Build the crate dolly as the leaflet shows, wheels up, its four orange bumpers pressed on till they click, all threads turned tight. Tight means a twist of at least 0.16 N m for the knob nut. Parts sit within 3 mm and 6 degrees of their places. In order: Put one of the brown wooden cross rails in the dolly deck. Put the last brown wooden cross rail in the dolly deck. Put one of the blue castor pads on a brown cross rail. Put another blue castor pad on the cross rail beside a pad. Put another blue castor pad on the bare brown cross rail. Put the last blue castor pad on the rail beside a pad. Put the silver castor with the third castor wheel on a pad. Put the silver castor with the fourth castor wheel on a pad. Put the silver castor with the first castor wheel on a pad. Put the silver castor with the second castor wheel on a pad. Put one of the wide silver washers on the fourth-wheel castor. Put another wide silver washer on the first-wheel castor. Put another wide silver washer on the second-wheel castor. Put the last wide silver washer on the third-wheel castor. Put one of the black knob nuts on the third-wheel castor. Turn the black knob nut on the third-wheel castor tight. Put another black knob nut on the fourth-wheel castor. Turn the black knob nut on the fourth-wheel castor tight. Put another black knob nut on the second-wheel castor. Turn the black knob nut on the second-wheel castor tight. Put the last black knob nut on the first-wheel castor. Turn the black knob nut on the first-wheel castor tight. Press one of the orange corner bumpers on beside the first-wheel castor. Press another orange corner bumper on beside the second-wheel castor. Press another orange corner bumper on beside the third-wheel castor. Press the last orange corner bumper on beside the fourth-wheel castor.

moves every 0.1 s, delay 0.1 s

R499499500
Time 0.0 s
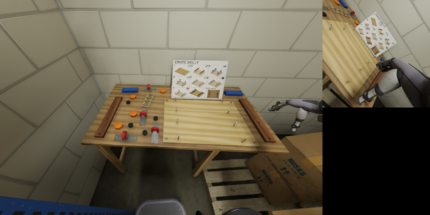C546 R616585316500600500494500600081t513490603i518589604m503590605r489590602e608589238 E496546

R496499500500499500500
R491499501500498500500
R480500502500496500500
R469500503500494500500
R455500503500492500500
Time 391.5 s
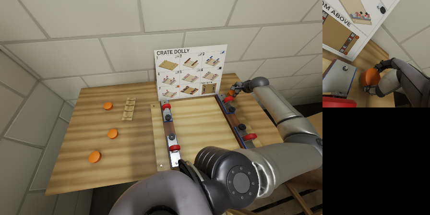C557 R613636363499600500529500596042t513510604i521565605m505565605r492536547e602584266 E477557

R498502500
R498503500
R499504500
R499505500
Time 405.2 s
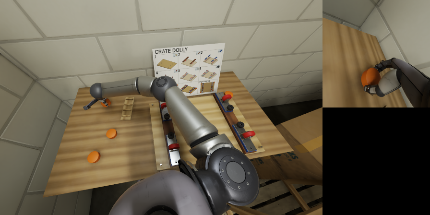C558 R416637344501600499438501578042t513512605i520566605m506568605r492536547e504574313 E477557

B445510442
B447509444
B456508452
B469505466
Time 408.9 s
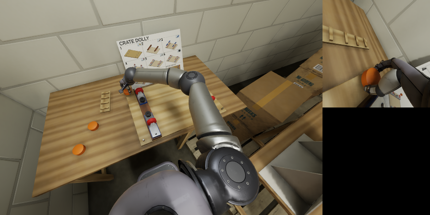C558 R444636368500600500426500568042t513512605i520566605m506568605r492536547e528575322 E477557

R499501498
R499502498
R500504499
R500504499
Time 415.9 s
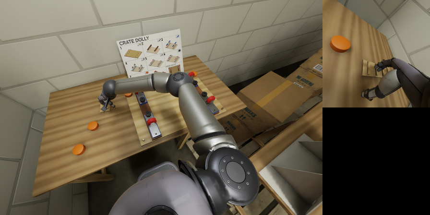C558 R421635336501600500408501538065t512501604i520578605m505578605r492534556e516574320 E477557

R462499447499484500500
R466499451500485501500
R471499458500487501500e474505488
R478501468500490501500e479508490
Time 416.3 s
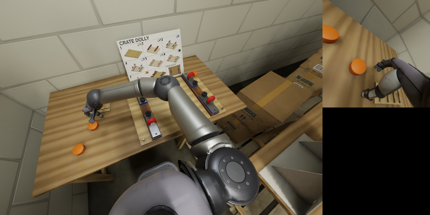C558 R409635319501600499402501521065t512501604i520578605m505578605r492534556e505575316 E477557

R484505478500493500500
R491509487
R496509493
R499508497
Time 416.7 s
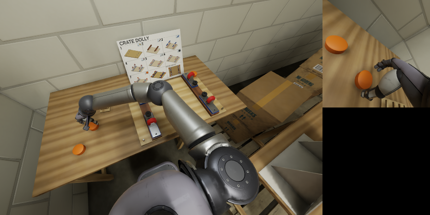C558 R403637312501600500401501513065t512501604i520578605m505578605r492534556e499577313 E477557

hold
hold
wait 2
R500502500500500501500
R500504500
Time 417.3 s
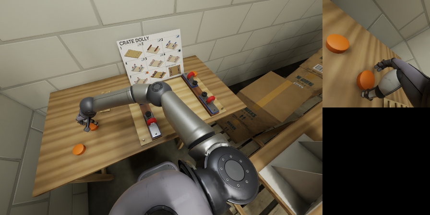C558 R403639311501600499401501513065t512501604i520578605m505578605r492534556e499578313 E477557

R500511500
R500516500t500506500i500496500m500496500
R500517499t500507500m500495500
R500514499i500496500m500495500
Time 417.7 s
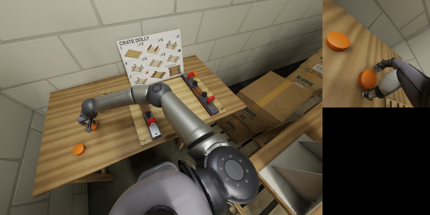C558 R403642311500600499401500513063t512502604i520577605m505578605r492534556e498580312 E477557

R500508499t500506500i500496500m500495500
Rt500505500i500496500m500495500
Rt500505500i500496500m500495500
Rt500505500i500495500m500495500
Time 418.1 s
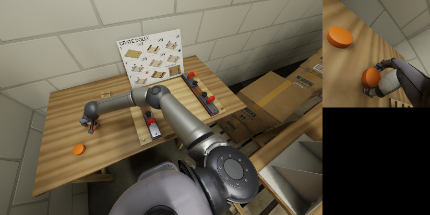C558 R403646311500600499401500513049t513509604i520572605m505571605r492534556e498582312 E477557

Rt500499500i501500500m500495500
Rt500506500i500498500m500497500
Rt501520497i499491499m500492498r500500498
Rt503534491i499484498m500486496
Rt503535489i499483497m500484494r500500497
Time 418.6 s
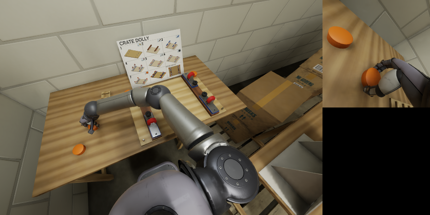C558 R403646311500600499401500513045t513511604i520569605m505568606r492534555e498582312 E477557

Rt503535489i498481497m500481494
Rm500480494r500500498
R501498499r500500498
R504494498501497500500t503535488r500500498
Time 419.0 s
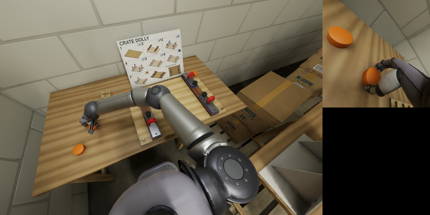C558 R403646311500600499401500513042t513514604i520568605m505568605r492534552e498582312 E477557

R510488497501494500500e511496507
R521477494501487500500r500500498e523491513
R532469491500481500500e536488518
R545467487500473500500e545489520
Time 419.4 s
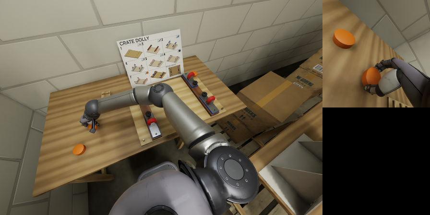C558 R406643311500600500400500506042t513514604i520568605m505568605r492534550e502581314 E477557

R555473484500467500500r500501498e552494519
R562481482500462500500e553503515
R565491481500460500500
R566496480499459500500
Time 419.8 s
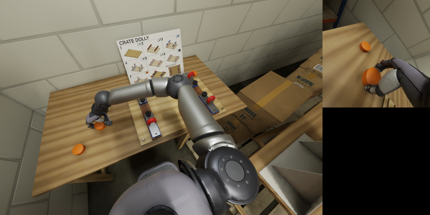C558 R423632306500600501404500471042t513514604i520568605m505568605r492535548e518577320 E477557

R566500480499459499500r500501499
R566500480499459499500e542510501
R566500480500460499500e538508499
R565500480500460499500e536508497
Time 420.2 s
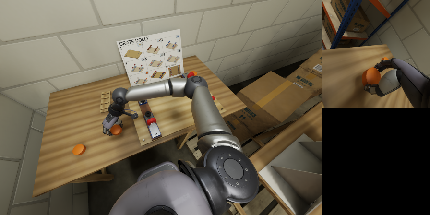C558 R446632300499600501429500430042t513514604i520568605m505568605r492536547e534581322 E477557

R563500481500461499500
R555500484499466499500
R546501486499471499500
R533504490499479499500
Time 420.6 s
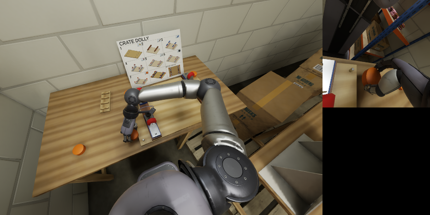C558 R467632294499600501467500406042t513514604i520568605m505568605r492536547e546582321 E477557

R521507493500486499500
R511509496500493499500
R504510498
hold
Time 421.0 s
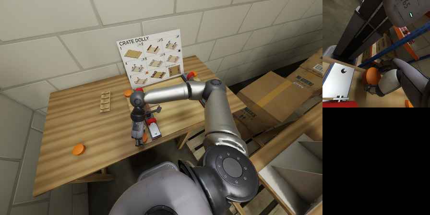C558 R477634291499600500486500401042t513514604i520568605m505568605r492536547e550583320 E477557

hold
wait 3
R499500499
hold
R499502499
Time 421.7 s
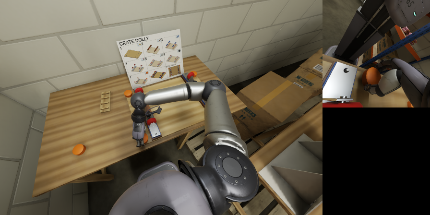C558 R477636291500600500487500401042t513514604i520568605m505568605r492536547e550583320 E477557

R500503499
R500504499
R500505499
R499505499
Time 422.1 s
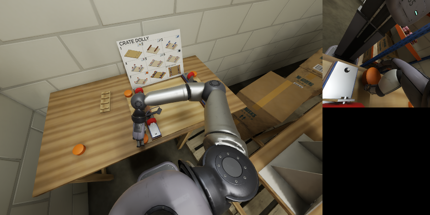C558 R477638291500600500487500401042t513514604i520568605m505568605r492536547e550584320 E477557

R499505499
R499505499
R499505499e500507499
R499505499e500507499
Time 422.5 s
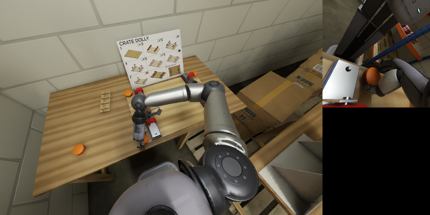C558 R477640291500600500487500401042t513514604i520568605m505568605r492536547e549584320 E477557

R499505500e500506499
R500505500e499501500
R500505499e499501500
R500504499
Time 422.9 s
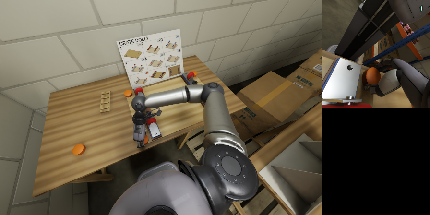C557 R477641291500600500487500401042t513514604i520568605m505568605r492536547e549586320 E477557

hold
hold
R500503499t503540484i498478495m499478493
R500505500500500499500t504545479i497474494m499475491
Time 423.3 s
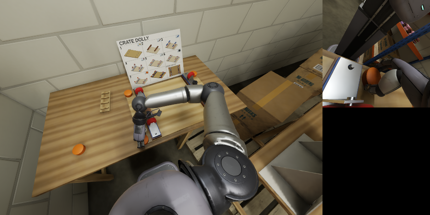C557 R477642291500600500487500401042t513514604i520568605m505568605r492536547e549586320 E477557

R499508500t504546478m500474490
R499510499t505546478
R499512499
R500514500
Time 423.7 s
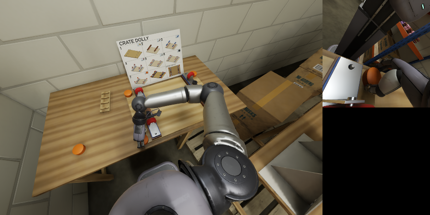C557 R477642291500600500487500401041t513514604i520568605m506567605r492536547e548586320 E477557

R500516500
R500517500
R500517500
hold
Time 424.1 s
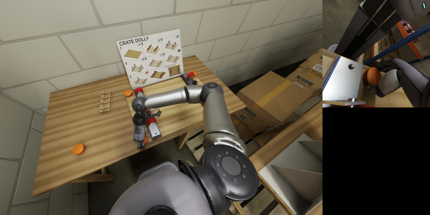C557 R476643292500600500487500401041t512513604i520567605m506567604r492536547e548587321 E477557

R500512501
R500507501t506547478m499476492
R500503501
R500500501
hold
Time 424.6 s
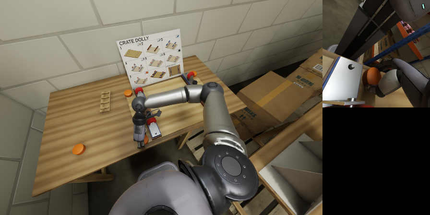C557 R477642291500600500487500401041t513513604i520567605m506567604r492536547e549586320 E477557

hold
R500501500
hold
hold
R500500500500500500500
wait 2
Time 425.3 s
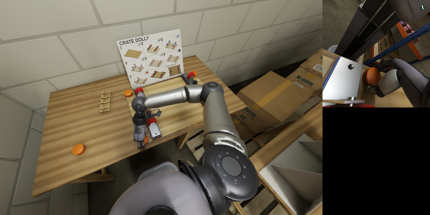C557 R477642291500600499487499401041t513514604i520568605m506567605r492536547e549586320 E477557

hold
R500499499500500500500
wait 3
R500500499t503535488i498482497m499481495
R500500500501500500500t501511498i499495499m500494499
Rt500499500i500501500m500501500
R499501500t500498500i500502500m501502500
R499501500501500500500t500497500i500503500m501503500
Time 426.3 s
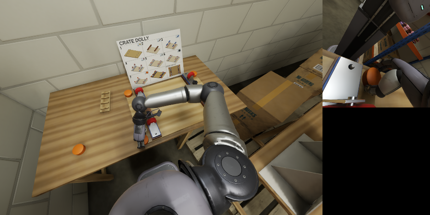C557 R477642291500600499487499401045t512512604i521570605m505569605r492536547e549586320 E477557

Rt500496500i500504500m501504500
Rt500487500i499512500m500513500r500499504
Rt500489500i499511500m499511500r500498505
Rt500493500i499505500m499505500r500498506
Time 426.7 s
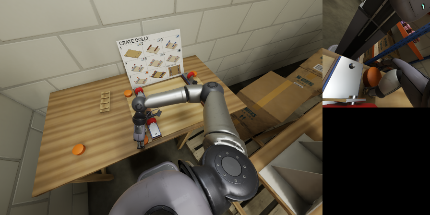C558 R477643291500600500487500401061t512504604i520578606m506578605r492535549e549586320 E477557

Ri500497500m500498500r500499505
Rt500501500
R500499499r500500502
Rm500499500
Rr500500501
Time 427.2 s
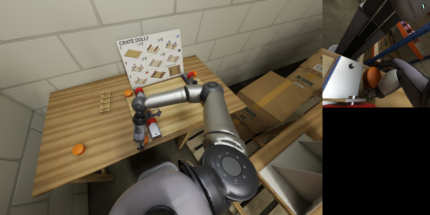C558 R477643291500600500487500401065t512501604i520578605m506578605r492534555e549586320 E477557

R499499499
hold
R499497499
R500494500
R499489499
R495478499501502500500
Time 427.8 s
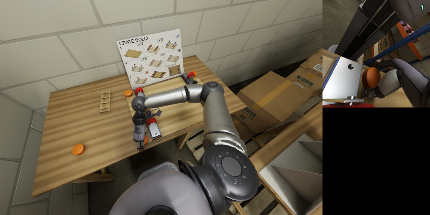C558 R477642291500600500487500401064t512501604i520578605m506578605r492534555e549585320 E477557

R488468498501504500500
R477463496500508500500
R465467494500513500500e479488505
R450477492500518500500e466493505
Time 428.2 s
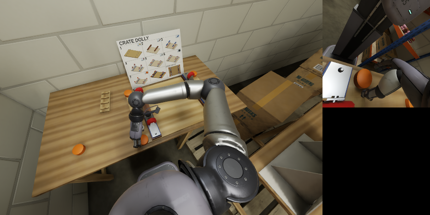C558 R474633291500600501483501401064t512501604i520578605m506578605r492534555e547581321 E477557

R439487491500522500500e459496504
R431494490500525500500e450497501
R428498489500526501500
R427499488500527501500
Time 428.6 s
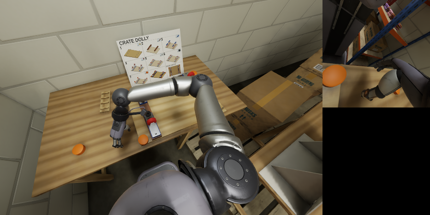C558 R455626288501600501460501408064t512501604i520578605m506578605r492534555e534579322 E477557

R427500489500527501500e445493491
R426500490500527501500e445492487
R426501490500527501500e444492483
R428502490501527501500e445492478
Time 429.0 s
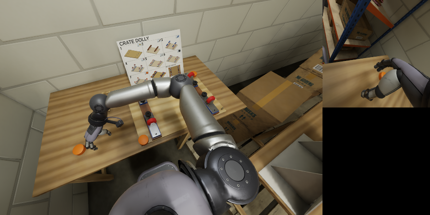C558 R430626285501600500433500426064t512501604i520578605m506578605r492534555e515576320 E477557

R431504489501526501500e445494473
R439512491501523501500
R450519493501519501500
R465526496501514501500
